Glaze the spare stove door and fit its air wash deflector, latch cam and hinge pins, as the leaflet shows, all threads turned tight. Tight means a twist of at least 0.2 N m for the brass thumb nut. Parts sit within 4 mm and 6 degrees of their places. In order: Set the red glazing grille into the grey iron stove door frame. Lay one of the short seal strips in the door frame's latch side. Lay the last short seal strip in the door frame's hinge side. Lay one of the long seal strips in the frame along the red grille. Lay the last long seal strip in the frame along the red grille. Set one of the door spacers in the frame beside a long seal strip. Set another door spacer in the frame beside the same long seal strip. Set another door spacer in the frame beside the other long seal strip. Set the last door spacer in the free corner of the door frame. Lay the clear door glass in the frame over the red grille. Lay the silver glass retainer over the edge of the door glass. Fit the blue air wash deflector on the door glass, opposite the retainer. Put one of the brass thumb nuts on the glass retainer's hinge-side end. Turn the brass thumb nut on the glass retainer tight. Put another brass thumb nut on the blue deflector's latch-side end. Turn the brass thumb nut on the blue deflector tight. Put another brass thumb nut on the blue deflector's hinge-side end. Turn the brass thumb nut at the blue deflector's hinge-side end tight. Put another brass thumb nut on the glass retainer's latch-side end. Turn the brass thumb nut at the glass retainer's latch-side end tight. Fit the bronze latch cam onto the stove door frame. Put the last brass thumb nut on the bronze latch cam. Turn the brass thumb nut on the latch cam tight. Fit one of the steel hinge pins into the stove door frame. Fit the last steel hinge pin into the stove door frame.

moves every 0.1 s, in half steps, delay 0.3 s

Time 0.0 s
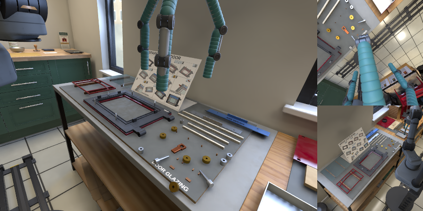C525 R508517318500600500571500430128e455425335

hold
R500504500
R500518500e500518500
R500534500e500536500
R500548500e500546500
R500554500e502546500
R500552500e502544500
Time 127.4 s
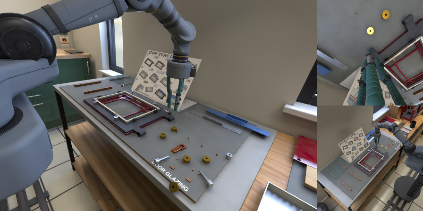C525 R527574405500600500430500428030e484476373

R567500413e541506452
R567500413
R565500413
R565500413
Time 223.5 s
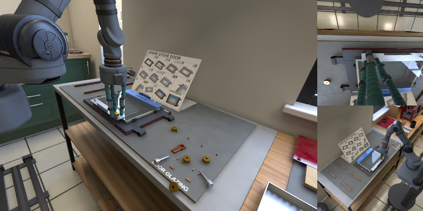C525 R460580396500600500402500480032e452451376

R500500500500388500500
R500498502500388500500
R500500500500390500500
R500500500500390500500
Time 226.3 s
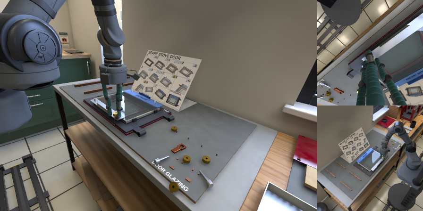C525 R460580396500600500423500564032e451453372

R500500502500612500500
R500500500500612498500
R500500502500612498500e498504498
R500500502500612500500
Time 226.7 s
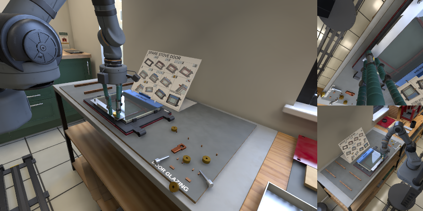C525 R460580396500600500449500586026e451453372

R500500502502612500500
R500500502502610500490
R500500502500612500500
R500500502500612500500
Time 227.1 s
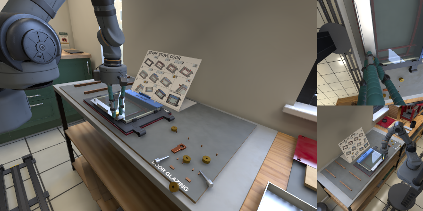C525 R460580396500600499539501592024e451453372

R500500502502610500500
R500500502502612500500
R500500502500612500500
R500500502500610500500
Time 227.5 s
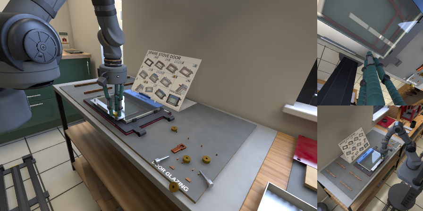C525 R460580396500600499594500534023e451453373

R500500502500612500500
R500500502500612500500
R500500502500612500500
R500500502500612500500
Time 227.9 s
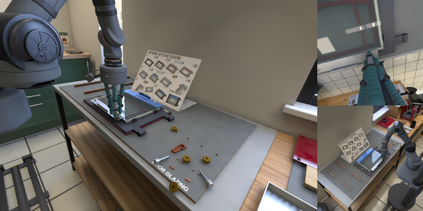C525 R460580396500600499589500454023e452453374

R500500502500610500500e500500496
R500500502500612500500
R500500502500612500500
R500500502500612500500
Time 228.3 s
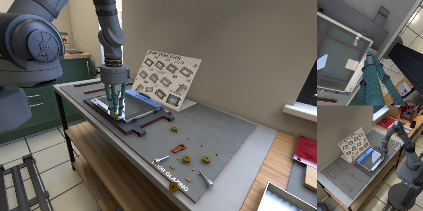C525 R460580396499600500526500403023e452452374

R500500502500612500500
R500500500500610498500
R500500500500610500500
R500500500500610500500
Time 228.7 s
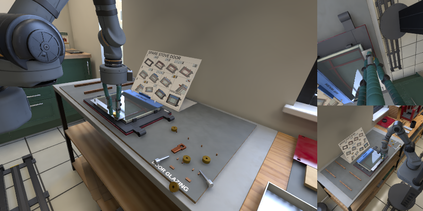C525 R460580396499600500446500416023e452452375

R500500500500612500500
R500500500500598500510
R500500500500520500509e500502496
R500500500500436500500
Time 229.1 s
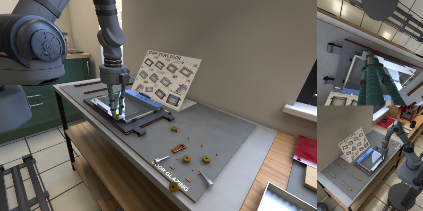C525 R460580396500600501402500483023e452451376

R500500498500396500500
R500500500500388500500
R500500500500388500500
R500500500500388500500
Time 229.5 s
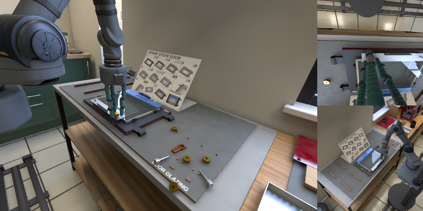C525 R460580396500600501402500479033e452452375

R500500500500388500500
R500500500500388500500
R500500500500390500500
R500500500500390500500
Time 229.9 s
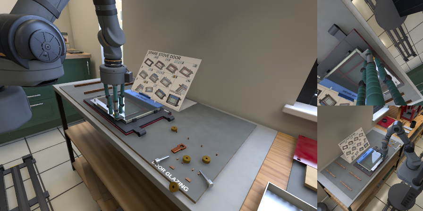C525 R460580396500600501449500414032e452452375

R500500500500388500500
R500500500500388500500
R500500500500390500500
R500500500500390500500
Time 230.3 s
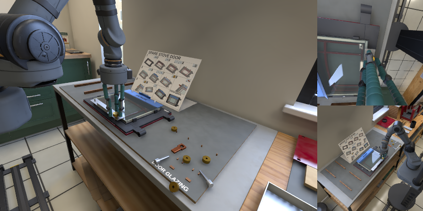C525 R460580396500600500530500405032e452452374

R500500500500388500500
R500500500500388500500
R500500500500388500500
R500500500498388500500
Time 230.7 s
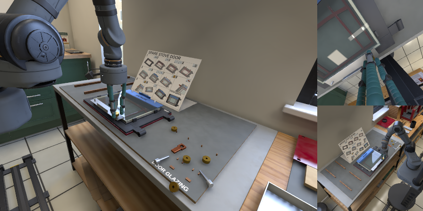C525 R460580396500600500585500448032e452453374

R500500500498388500500
R500500500500388500500
R500500500500390500500
R500500498500388500500
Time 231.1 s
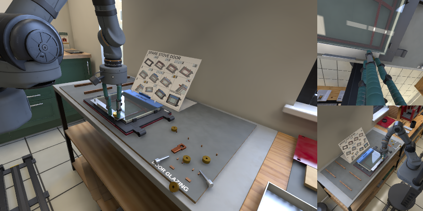C525 R460580396500600499592500538032e452453373

R500500500500388500500e499506494
R500500500500388500500
R500500500500390500500
R500500500500390500500
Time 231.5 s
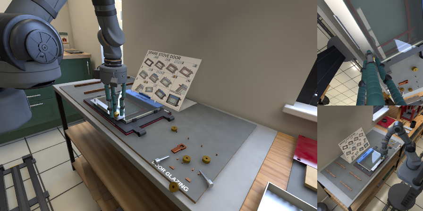C525 R460580396500600500534500594032e451453372

R500500500500388500500
R502500500500396500500
R502500500500434500500
R500500500500476500500
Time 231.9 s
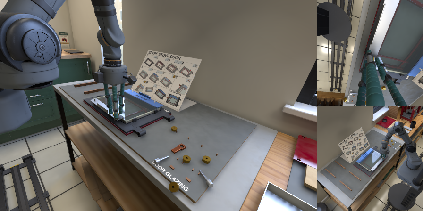C525 R460580396500600500454500589032e451453372

hold
R500500500
R500500500500510500481
R500500502502548500500
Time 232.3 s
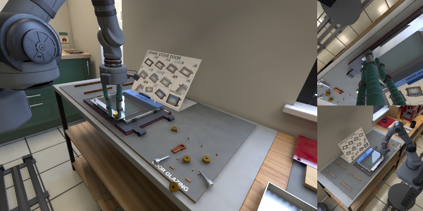C525 R460580396500600500423500564032e451453372

R500500502502588500500
R500500500500608500500
R500500500500612500500
R500500500500612500500
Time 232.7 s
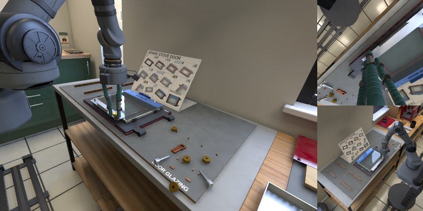C525 R460580396500600501440500580025e451453372

R500500500500610500500e500502498
R500500502500612500500
R498500502500612500500
R498500502500610500500
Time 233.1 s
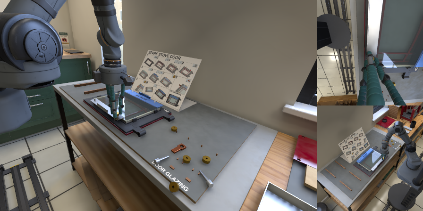C525 R460580396501600500508500600024e451453373

R500500502502612500500
R500500502502612500500
R500500502502612500500
R500500502502612500500
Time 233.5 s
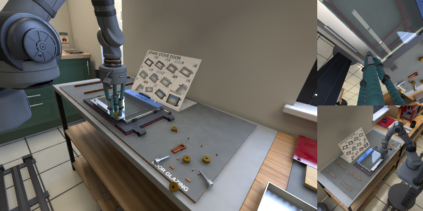C525 R460580396501600499584500554023e451453373

R500500502502612500500
R500500502502612500500
R500500502500610500500
R500500502500610500500
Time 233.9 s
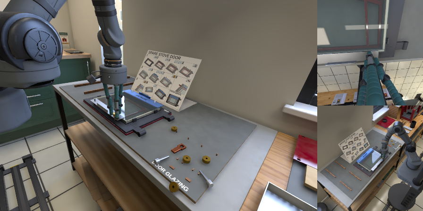C525 R460580396500600499596500473023e452453374

R500500502500612500500
R500500502500612500500e500500496
R500500502500612500500
R500500502500612500500
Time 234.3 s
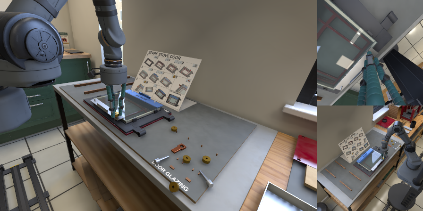C525 R460580396499600499546500411023e452453374

R500500502500612498500
R500500502500612498500
R502500502500606500500
R502500502500580500500
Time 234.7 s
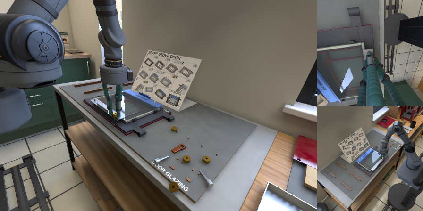C525 R460580396499600500465499406023e452452374

R500500502500554500500
R500500500500476500500
hold
hold
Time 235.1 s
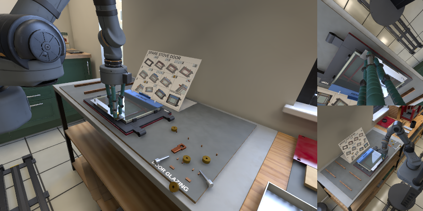C525 R460580396499600500415500448023e452452375

hold
hold
R500500502500510500500
R500500502500522500500
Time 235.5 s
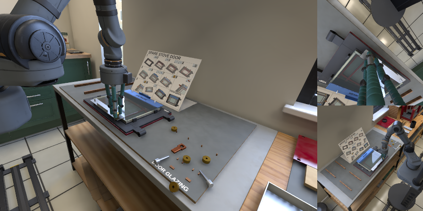C525 R460580396499600500423499436023e452452375

R500500502500528500500
R500500500500530500500
R500500500500494500500
hold
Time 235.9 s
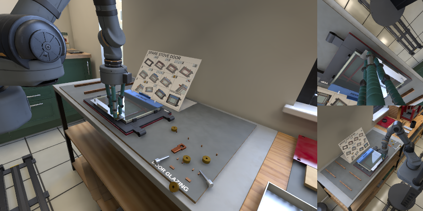C525 R460580396499600500418499443023e452452376

hold
hold
hold
R500500500500500500511
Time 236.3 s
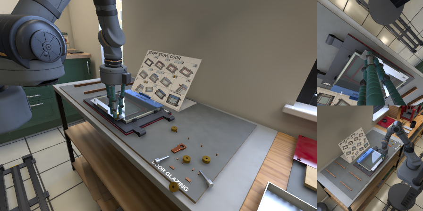C525 R460580396499600500418499443023e452452376

hold
hold
hold
hold
R500500500
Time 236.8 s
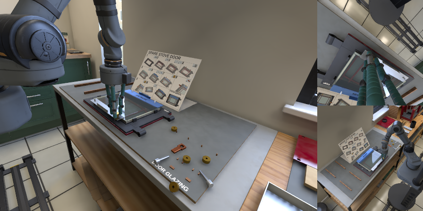C525 R460580396499600500418499443033e452452376

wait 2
R506484499500488500500
R516468498500476500500
R546466493500460500500
R575476488500448500503
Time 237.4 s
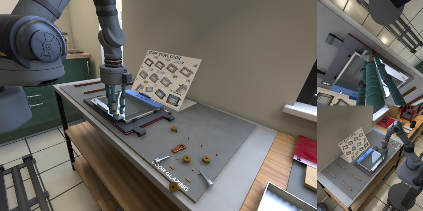C525 R460579396499600500420499440035e452451374

R593488488500450500500
R595498488500456498500
R587500487500452498500
R577500490500442498500
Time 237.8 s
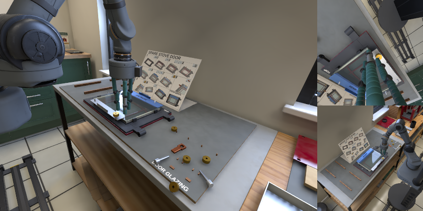C525 R474573395499600500444500417037e458450368

R577500490500436498500
R583502489500434500500
R589500489500432500500
R593500488502432498500
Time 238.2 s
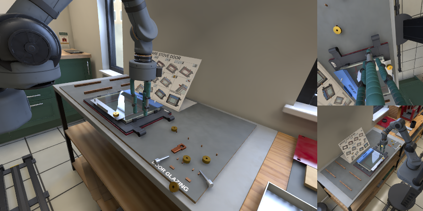C525 R490573393500600500475500403038e465453365

R593500488502432498500
R589504487500436498500
R573516490500448498500
R552528493500462498500
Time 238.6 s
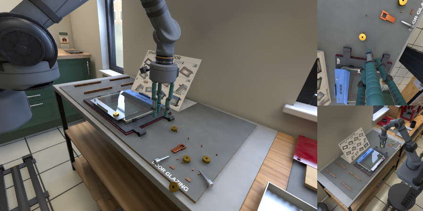C525 R511573390499600500531500405038e478461362

R526530497500478498500
R510524499
R502516502
R500510500
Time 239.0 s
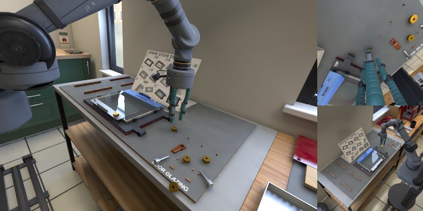C525 R523578389499600500557500418038e485469363

hold
hold
hold
R500500500
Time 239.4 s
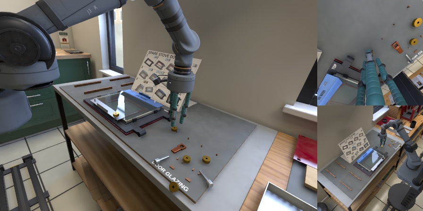C525 R524581389500600500558500418038e486470363

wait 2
R500516500
R500530498
R500536498
R500530500
R500518500
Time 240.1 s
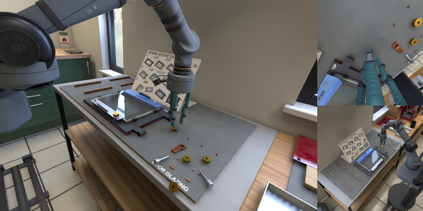C525 R523583389500600500558500418038e487472364

hold
hold
R500500500502500500463
hold
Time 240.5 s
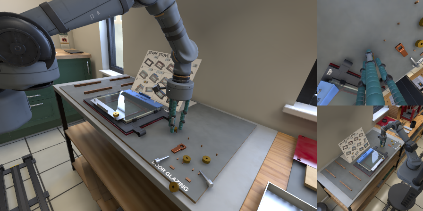C525 R523588389500600500558500418037e488474364

hold
hold
hold
hold
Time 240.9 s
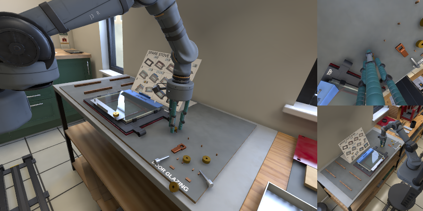C525 R523588389500600501558500418028e488474364

hold
hold
hold
hold
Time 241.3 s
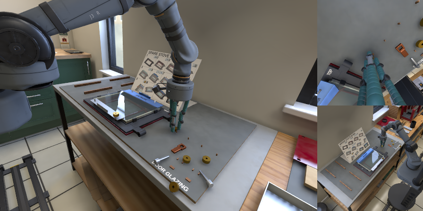C525 R523588389500600501558500418024e488474364

R500480500498492500500
R500460502498482500500
R495438507500472500500
R488428517500462500500
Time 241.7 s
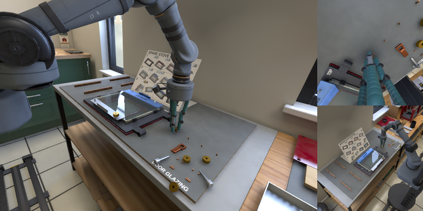C525 R523588389500600501558500418023e488474364

R472436541498454500500
R457454567498448500500
R444478584498450500500
R441494589498458500500
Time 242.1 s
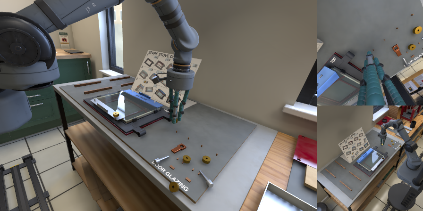C525 R522574391501600500576500435023e482466364

R439500589500464502500e469508553
R443500586500466502500e471512549
R448500578500458500500
R453500571502448500500
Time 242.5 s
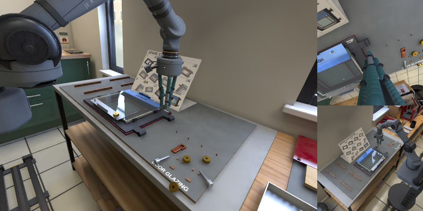C525 R510570409501600499593499464023e474465375

R453502569502440500500
R451500571500434500500
R449500576500434500500
R448500580500434500500
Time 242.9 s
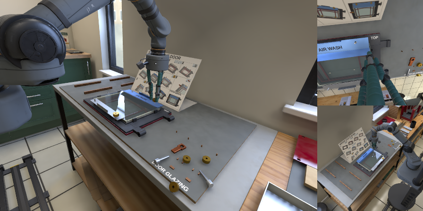C525 R499570425501600499600499498023e468467385

R446500582502434500500
R444500584502434500500
R442500584500434500500
R441500587500434500500
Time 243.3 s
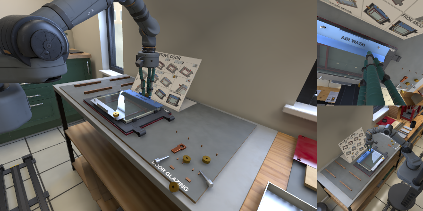C525 R487570442501600500589500546023e462471397

R443500586502432500500
R444500584502434500500
R451502573502440500500
R460504560502450498500
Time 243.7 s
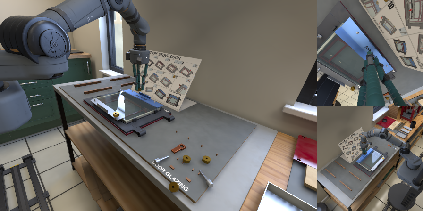C525 R474570460500600500556500583023e453477410

R474506539502468498500
R486508522500486500500
R495510509
R498508504500498500500
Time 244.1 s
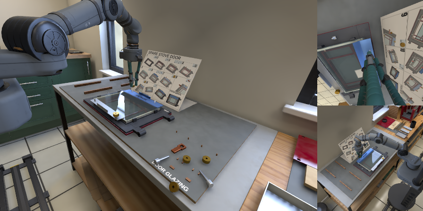C525 R464571474501600500518500598023e447483420

R500504502
hold
hold
hold
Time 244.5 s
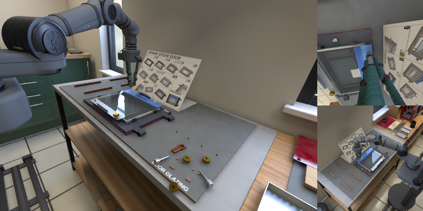C525 R463573476501600500514500599023e446485421

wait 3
R502502498
R504504496
R503506494
R505506493
R505504493
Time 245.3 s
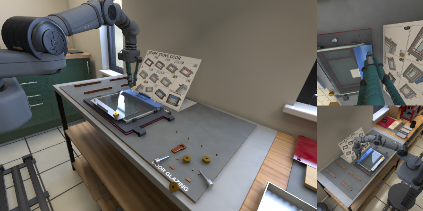C525 R464573476501600500514500599023e446485421

R505504493
R503506494
R504508496
R502508498
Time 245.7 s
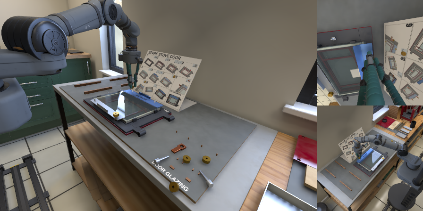C525 R465574475501600500514500599023e447485420

R500508498
R500510498
R500510500
R500510500
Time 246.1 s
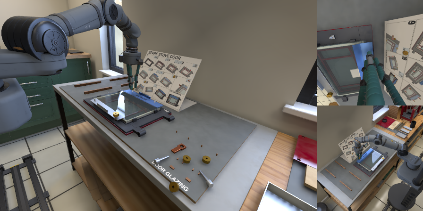C525 R465576474501600500514500599023e448486420

R500510500
R500510500
R500510500
R500512500
